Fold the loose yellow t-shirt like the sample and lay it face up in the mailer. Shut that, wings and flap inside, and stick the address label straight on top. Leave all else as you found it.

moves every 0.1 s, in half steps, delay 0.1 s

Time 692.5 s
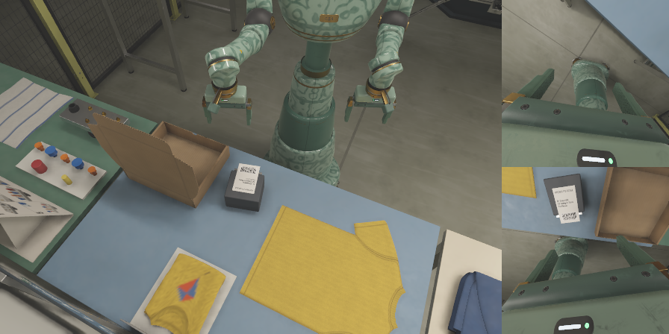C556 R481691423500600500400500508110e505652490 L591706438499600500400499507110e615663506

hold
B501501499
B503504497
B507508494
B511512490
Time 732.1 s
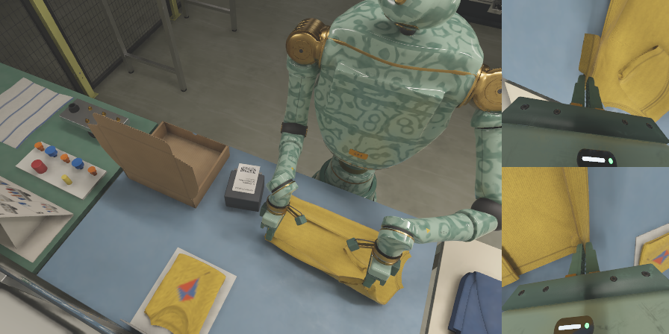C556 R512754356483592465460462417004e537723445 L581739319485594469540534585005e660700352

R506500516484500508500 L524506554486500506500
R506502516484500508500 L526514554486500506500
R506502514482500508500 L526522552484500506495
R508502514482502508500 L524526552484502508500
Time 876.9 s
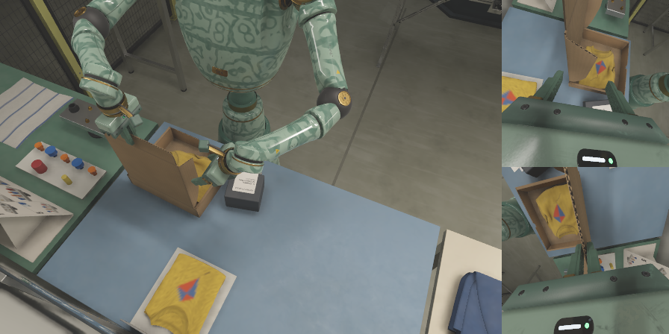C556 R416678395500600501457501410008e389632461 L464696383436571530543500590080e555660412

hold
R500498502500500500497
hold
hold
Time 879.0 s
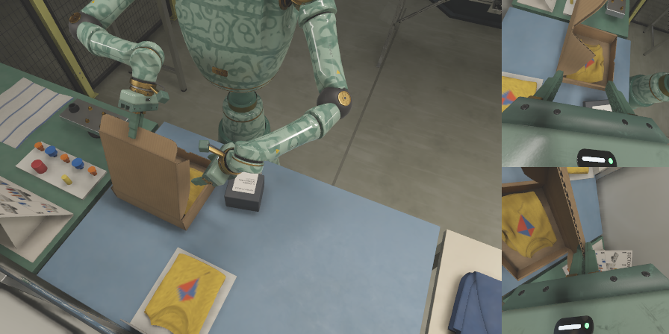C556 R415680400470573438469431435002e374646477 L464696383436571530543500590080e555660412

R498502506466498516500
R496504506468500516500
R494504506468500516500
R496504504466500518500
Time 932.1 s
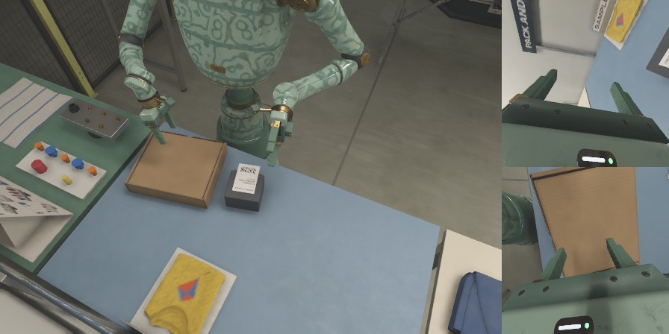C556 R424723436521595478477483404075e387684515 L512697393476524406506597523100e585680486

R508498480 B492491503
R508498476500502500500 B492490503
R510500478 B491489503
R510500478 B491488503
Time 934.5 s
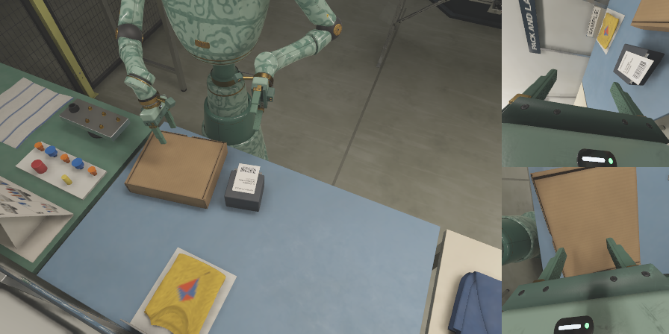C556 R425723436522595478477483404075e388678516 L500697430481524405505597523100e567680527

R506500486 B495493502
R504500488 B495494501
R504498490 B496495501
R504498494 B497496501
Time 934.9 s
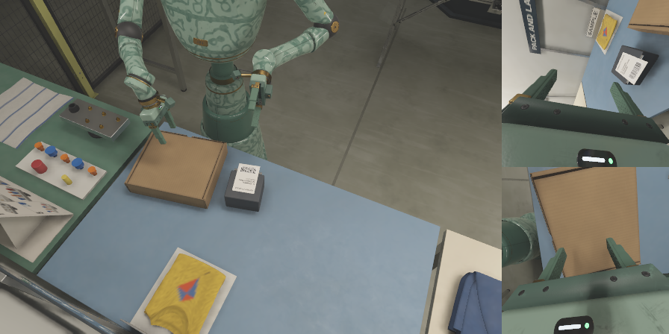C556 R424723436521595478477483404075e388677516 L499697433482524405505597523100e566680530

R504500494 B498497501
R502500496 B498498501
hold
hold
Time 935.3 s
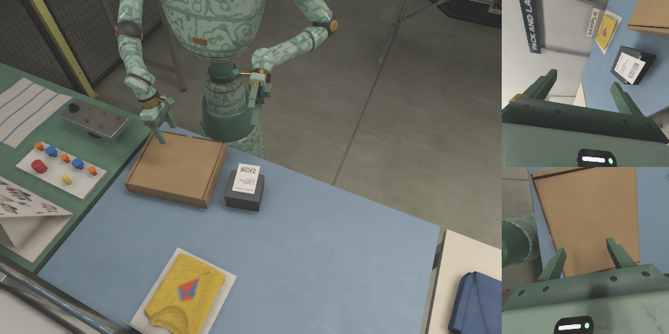C556 R425723436522595478478483404075e388677516 L498697434482524405505597524100e565680531

hold
hold
hold
hold
hold
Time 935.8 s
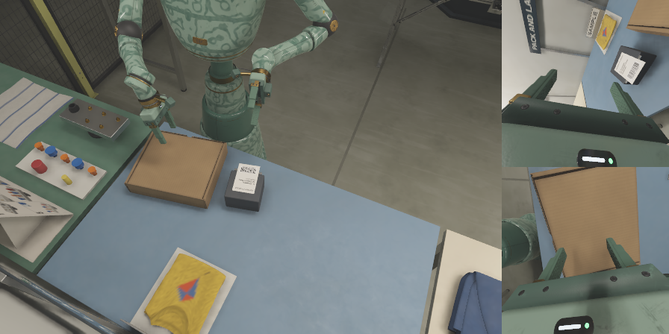C556 R425723436522595478478483404075e388677516 L499697434482524405505597523100e565680532

R500498500 L500502500e496506506
L500508500e490514512
Re496512498 L500514502e488520514
Re496518496 L500518502e488526514
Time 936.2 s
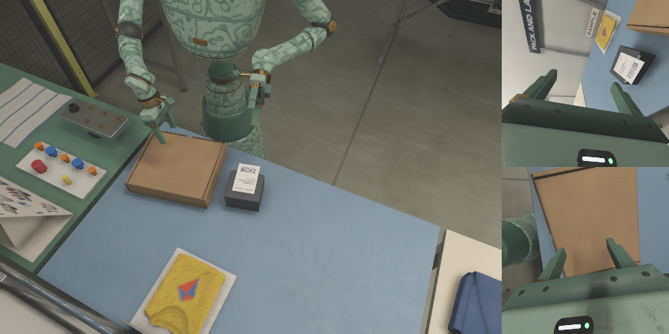C556 R425723436521595478478483404075e388677516 L499698434482524405505597523100e564681533

R500498500e496522494 L500524500e488530514
Re494526494 L500528500e488534512
Re494528492 L500532500e488536512
R498498500e494532490 L500536500e488540512
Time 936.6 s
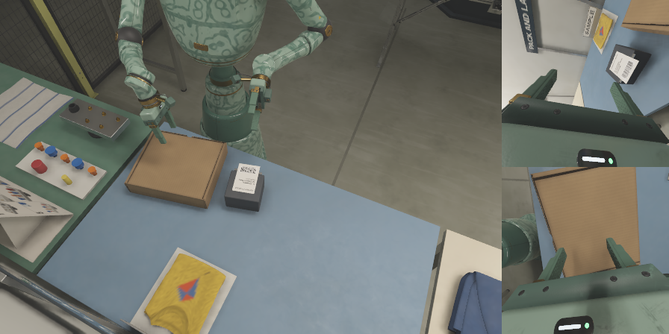C556 R425723436522595478478483404075e387682515 L499704434482524405505597523100e562687536

Re494532488 L500538500e490542512
Re492534486 L500542502e490544512
Re492534486 L500542502e490544510
Re494534484 L500542500e488544510
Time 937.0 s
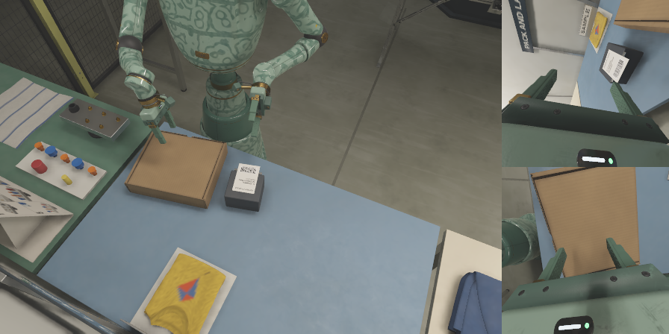C556 R425722436522595478477483404075e385689513 L499713434482524405505597523100e559697538

Re494532484 L500542500e488544510
Re492530482 L500542500e488542510
Re492528482 L500540500e488542510
Re492528480 L500538502e490540510
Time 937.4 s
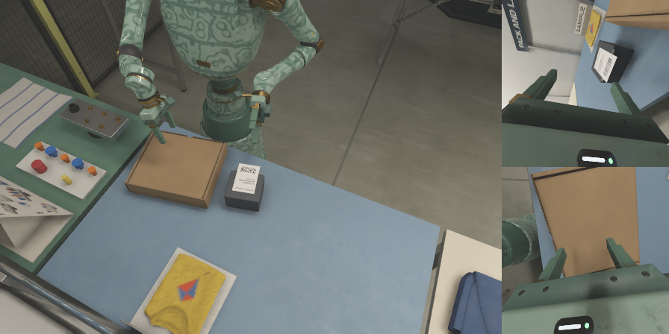C556 R425722436522595478477483404075e384696510 L499723434482524405505597523100e557706540

R500500500e490526480 L500536502e490540508
Re490522482 L500532500e490534508
Re492518484 L500528500e490528508
R500500500e494514488 L500524502e490524508
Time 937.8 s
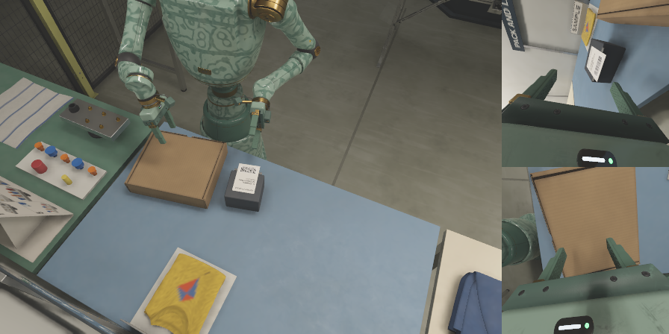C556 R425722436522595478477483404075e381703505 L499731434482524405505597523100e554716543

R500502500e494512490 L500518502e490520508
Re496508492 L500512500e490514506
L500508500e492510506
Le492504506
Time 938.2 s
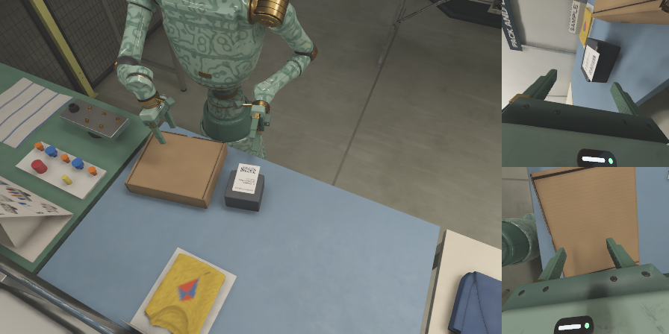C556 R425722436522595478477483404075e380705503 L499734434482524405505597523100e552719544

hold
hold
hold
L498504498500500500460
L498508494498500500460
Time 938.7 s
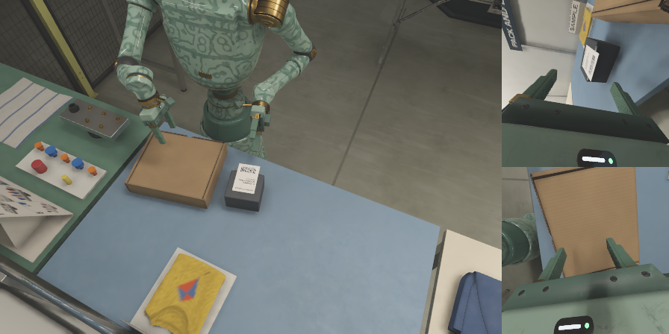C556 R425723436522595478477483404075e380705503 L499734434482524405505597523100e552719545

L498512488494500502460
L496518486494500502465
L496522484492500502500
L496522480492500502500
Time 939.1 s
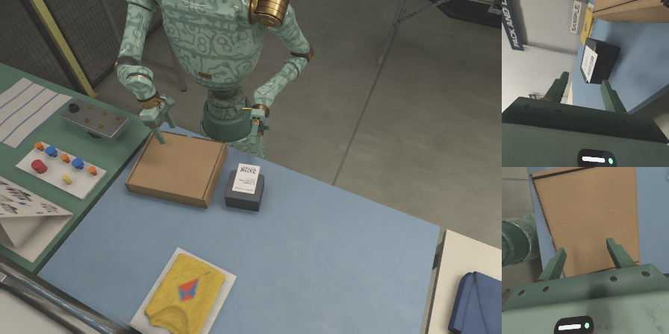C556 R425723436522595478477483404075e380705503 L498737431482520404504598519043e547722545

L494520478492500502500
L494516478490500502500
L494512476490500502500
L494512478492500502500
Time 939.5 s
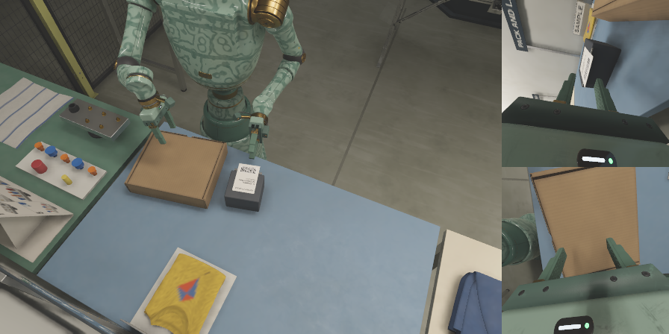C556 R425723436522595478477483404075e380705503 L497741426482512402502599512036e537726544

L496510478
L494506478496500500500
L496504476496500500500
L496504474496500500500
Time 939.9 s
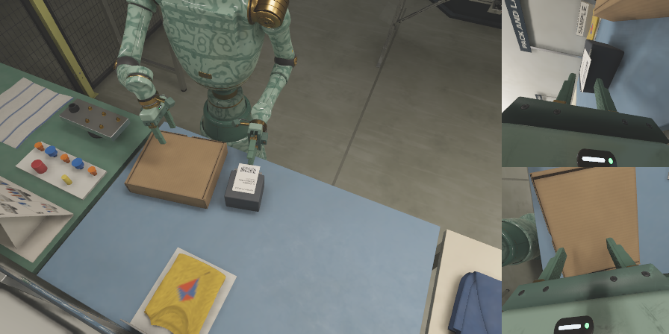C556 R425723436522595478477483404075e380705503 L495743421482508402502600508036e530729542

L496504476
L496502480498500502500
L496500486
L498500490498500500500
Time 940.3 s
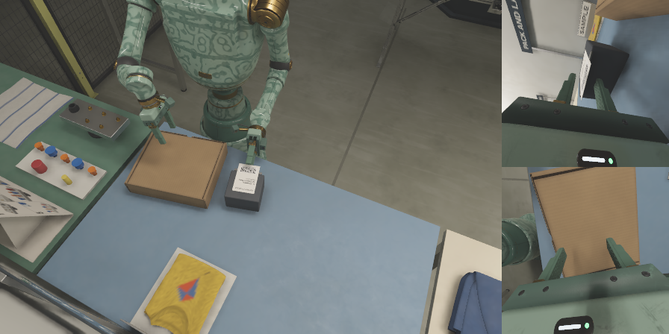C556 R425723436522595478477483404075e380705503 L494744416481506402501600506036e526730538

hold
hold
hold
L500500500500500500492
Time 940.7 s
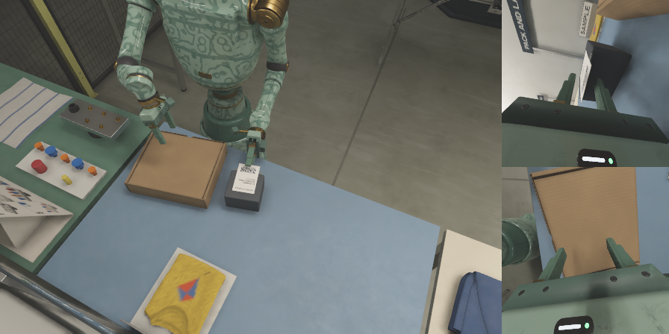C556 R425723436522595478477483404075e380705503 L494744415481505402501600505036e524731538

hold
L500500502500500500492
L500500502
L500498500500500500492
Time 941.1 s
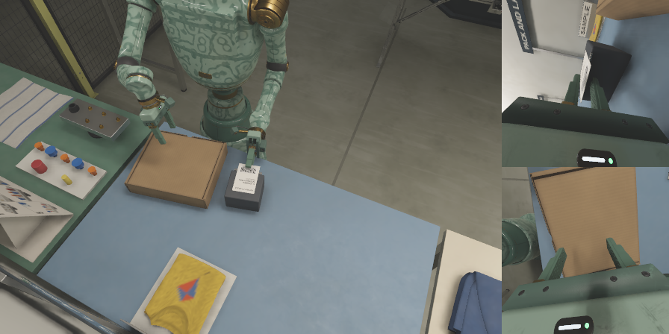C556 R425723436522595478477483404075e380705503 L494744415481506402501600505020e524731538

L500498500
L500500500500500500495
hold
L500498502500500500497
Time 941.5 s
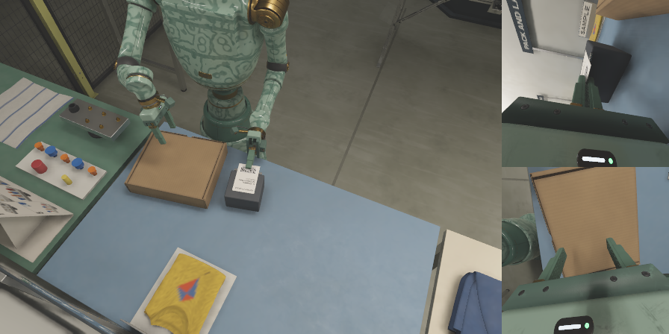C556 R425723436522595478477483404075e380705503 L494744415481506402501600505004e524731538

hold
L500504502
hold
hold
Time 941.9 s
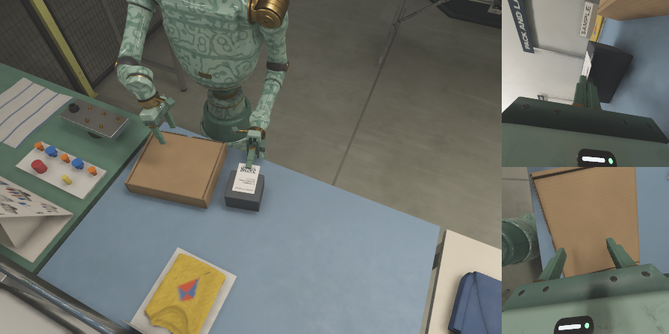C556 R425723436522595478477483404075e380705503 L494743415482505402501600505000e524731538

L500502502
L500498502500500500500
L500492502
L500488504
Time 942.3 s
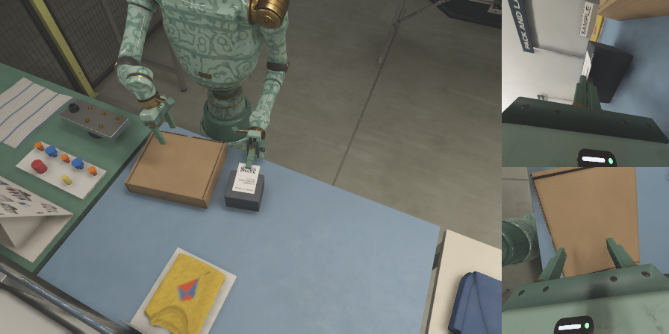C556 R425723436522595478477483404075e380705503 L494743415482505402500600505000e524731538

L500488506498500500500
L500486506
L500486504
L502488502498502500500
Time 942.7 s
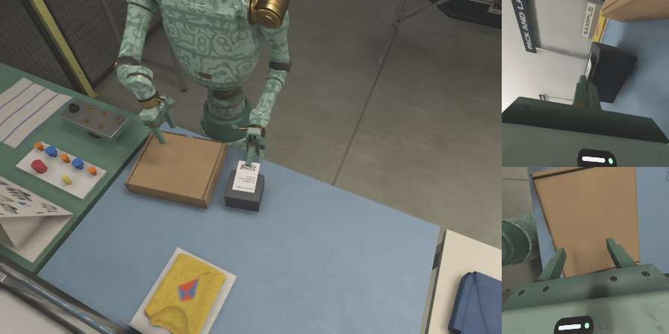C556 R425723436522595478477483404075e380705503 L494740416482504402501600504000e527730538

L502488502
L500488504498500500500
L500488504
L502488504498500500500
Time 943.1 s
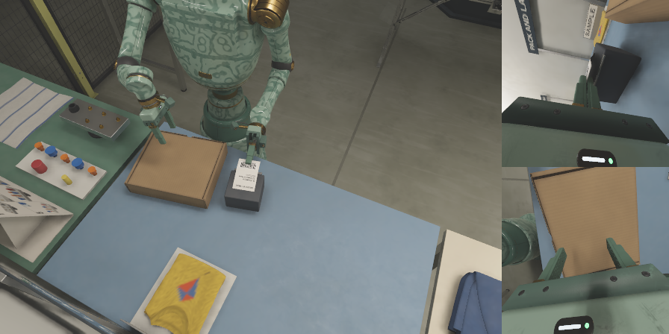C556 R425723436522595478477483404075e380705503 L494737416481503402501600503000e530730538

L502488504
L500492502
hold
L500498500
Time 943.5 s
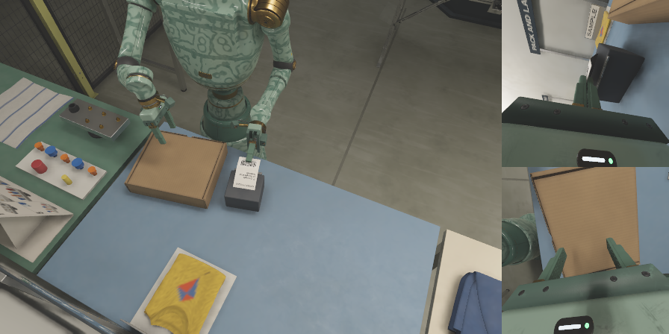C556 R425723436522595478477483404075e380705503 L495736417481502402501600502000e531729538

hold
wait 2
Le522498490
Le548494478
L500498500e562490468
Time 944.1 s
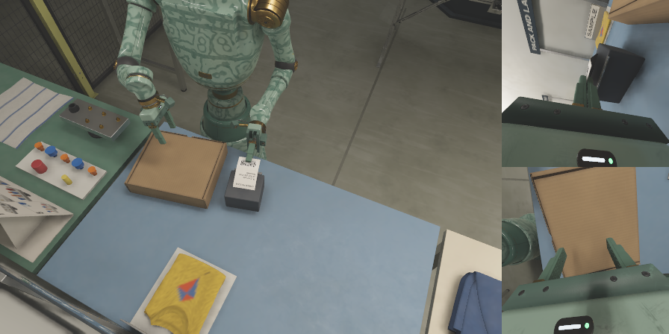C556 R425723436522595478477483404075e380705503 L495736417481502402501600502000e536729536

Le566486460
L500498500e566482456
R500500500500500500492 L500496502e556482460
R500500494 L500494504e532488478
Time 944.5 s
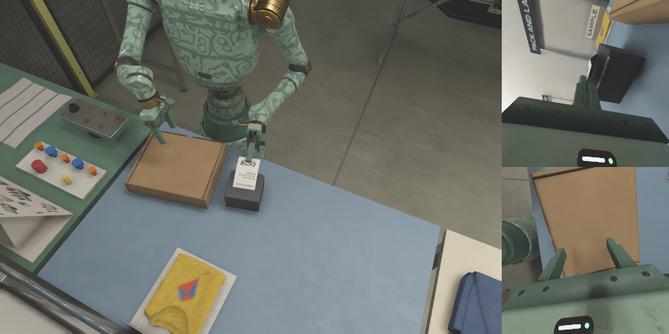C556 R425723436522595478477483404075e380705503 L495736417481502402501600502000e546726530

R500500488500500502492 L498492508e512494496
R498502482502500502492 L496486512
R498502476502500500492 L494482516
R498502472502500500492 L488480520
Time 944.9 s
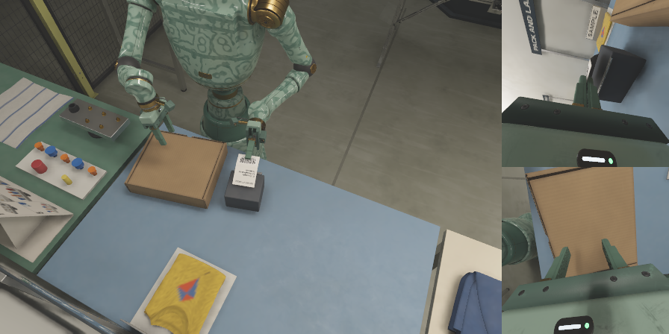C556 R424723433521596479478484404055e382703502 L494733419481503402501600503000e551724528

R498502470502500502492 L480480520
R498502470502500502492 L476484518498502500500
R498502472502502502492 L470488518
R498502474502502502492 L464494518
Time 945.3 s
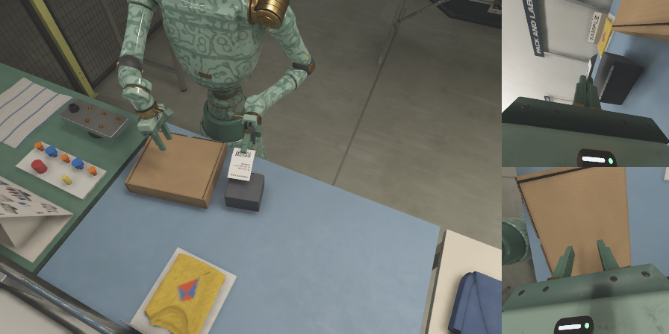C556 R424724426520596481478486404039e385700498 L490730423480502402501600502000e550725530

R498502478502500502492 L454496518
R498500480502500502492 L446498516500502500500
R498500482502500500492 L440498518
R498500486500500500492 L434498520
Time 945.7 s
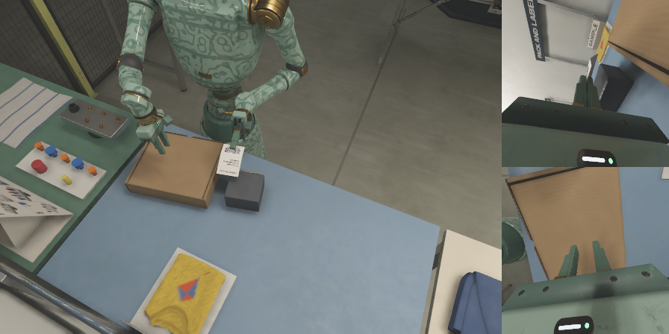C556 R424724421519597484478488403023e389695494 L478729427480502402501600502000e541728531

R498500490500502502492 L430498520500502500500
R500500492502502502492 L428500518e452514496
R500500494502500502494 L432498516
R500498498502500502495 L436500516500502500500
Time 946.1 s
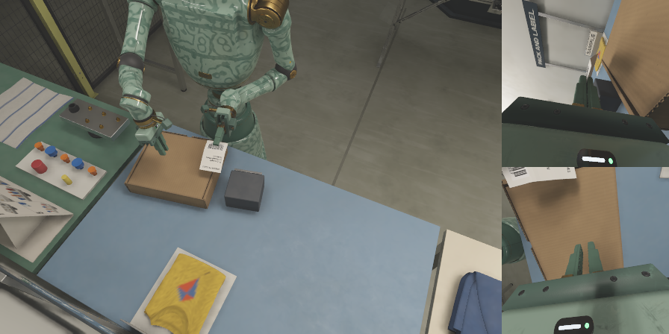C556 R423725419518597485477489403008e390693492 L463729431479502402501600502000e529731531

L438500516
R500500502500500500497 L440500516
L444502514502502500500
R500500500 L446506514
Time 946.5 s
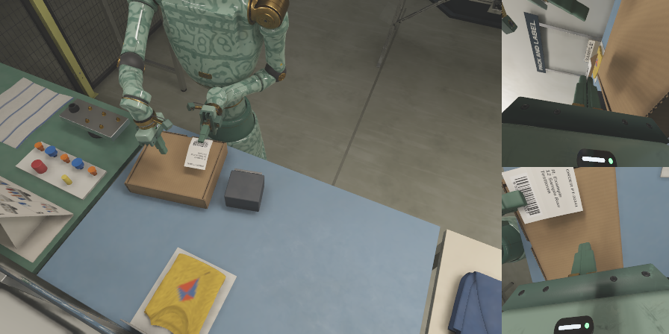C556 R423725419517597485477489403000e390692492 L451729433479502402501600502000e521732531

L446506514
L448508512e466502490
L450508510502502500500e474502478
L456508508e482504472
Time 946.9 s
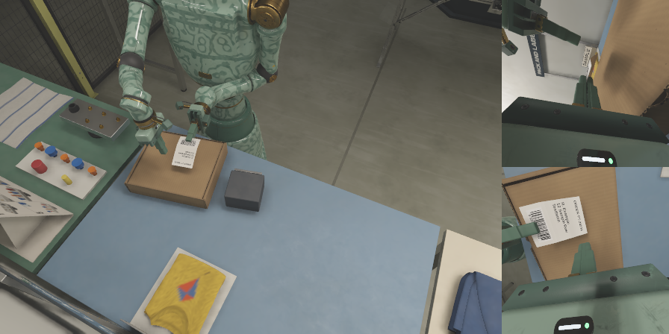C556 R423725419517597485477489403000e390692492 L440731436478503402501600503000e513733530

L464508508e486502474
L474506506e490502478
L484502504e494500486
L492500502
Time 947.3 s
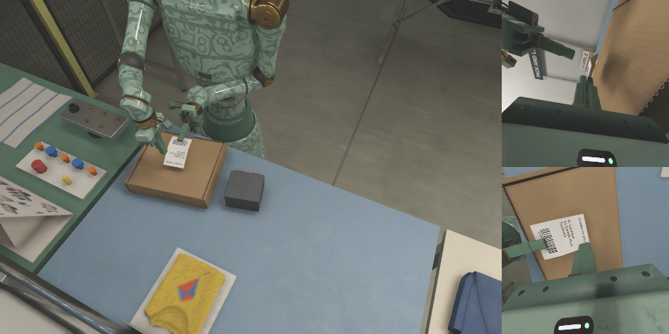C556 R423725419517597485477489403000e390692492 L432733437478504403501600503000e509733525

L498500500
hold
hold
R502502500 L500502500
R504506500500500502500 L500504500
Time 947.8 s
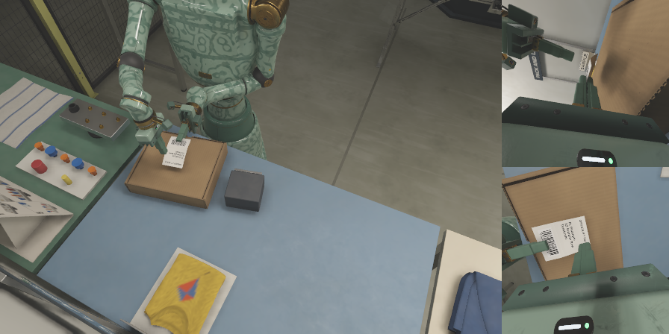C556 R423725419517597485477489403000e390692492 L432733437477504403501600504000e509733524

R506510498500500504500 L500508500
R508512498500500504500 L502510500502502500500
R510514498500500504500 L502512500
R510518498502500504500 L502514500
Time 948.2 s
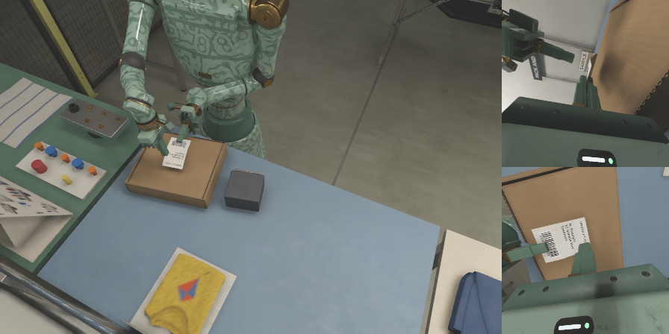C556 R424727419515598485477489403000e392692492 L432734437477504403501600504000e509733524

R510518498502502504500 L500514500
R508516496500502504500 L500512500502500500500
R508516498500500504500 L500512502
R506516500 L500512502504502498500
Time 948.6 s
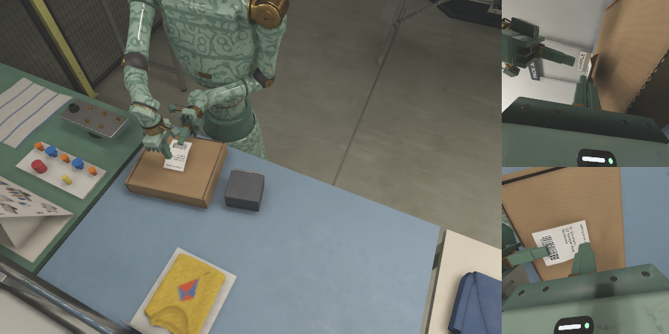C556 R426731418512598486477490403000e394692491 L432737437477505403501600505000e509733524

R506516500500500502500 L500512502506502498500
R506516498 L500512504508500498500
R506516498 L500512504508500498500
R506516500 L502510504508500498500
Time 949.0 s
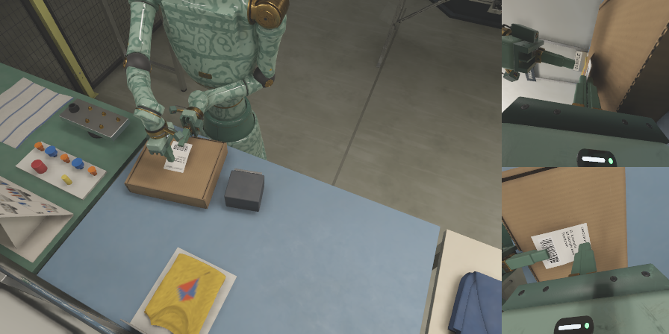C556 R428735417511599487477490403000e396692491 L432740437476509403502600509000e509733524

R504516500 L502506502506500498500e502500498
R504514500 L500502502504500500500e504502492
R504512500 L500500500502500500500e502502492
R502510500
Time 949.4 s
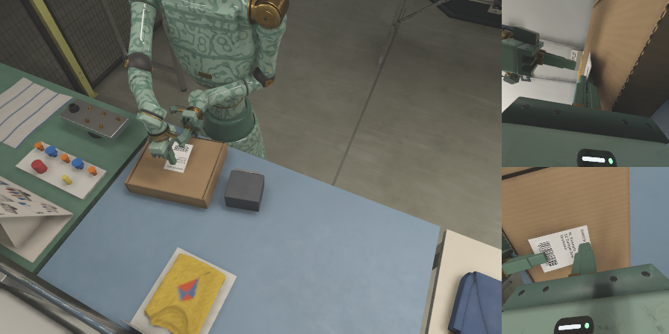C556 R429738417511599487477489403000e397693492 L432742438476514404503599514000e510733524

R500508500
R500506502
hold
hold
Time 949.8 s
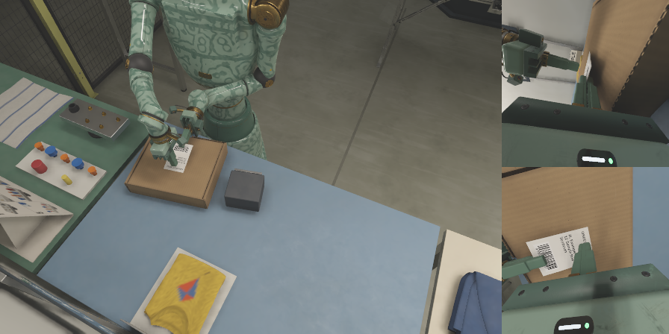C556 R429740417511599487477489403000e398694492 L432742438476514404503599514000e510734524

hold
R500502500
R500506500
R500510500
R500512502
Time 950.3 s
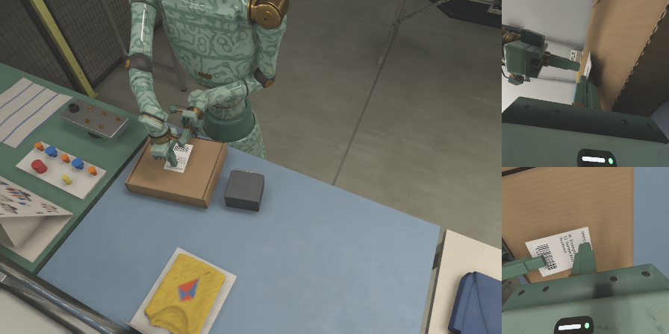C556 R429741417511599487477489403000e398694492 L432742438476514404503599514000e510734524

R502510502
R500510500
R500508500
R500508500
